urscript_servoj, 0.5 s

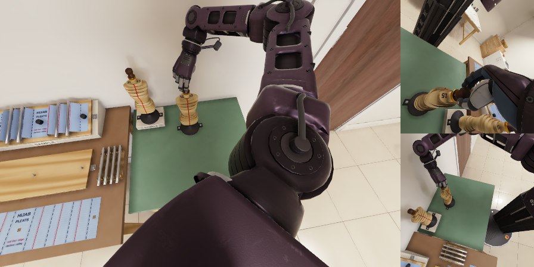R joints 95 72 -111 78 134 -80 -118, 427 -357 295, 15 6 -99, -37 93 0, 24, tips 13 20 104, 20 56 106, 6 57 106, -8 34 55, -18 32 50. Torso joints 767. Base. Head -49 61. Camera 93 -53 730, 32 -37 -87, -76 -65 0
servoj([1.6661, 1.2516, -1.9395, 1.3612, 2.3349, -1.4044, -2.0605])
rq_move(180)
set_thumb([0.013, 0.020, 0.104])
set_index([0.020, 0.056, 0.106])
set_middle([0.006, 0.057, 0.106])
set_ring([-0.008, 0.034, 0.055])
set_little([-0.018, 0.032, 0.050])
set_torso([0.767])
set_base([0.000, 0.000, 0.0000])
set_head([-0.8585, 1.0579])

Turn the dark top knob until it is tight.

servoj([1.6811, 1.3747, -1.9299, 1.5305, 2.2722, -1.1392, -1.5991])
rq_move(237)
set_thumb([0.014, 0.034, 0.100])
set_index([0.019, 0.046, 0.103])
set_middle([0.005, 0.048, 0.102])
set_ring([-0.008, 0.034, 0.052])
set_little([-0.017, 0.033, 0.046])
set_base([0.000, 0.000, -0.0003])
set_head([-0.8567, 1.0581])
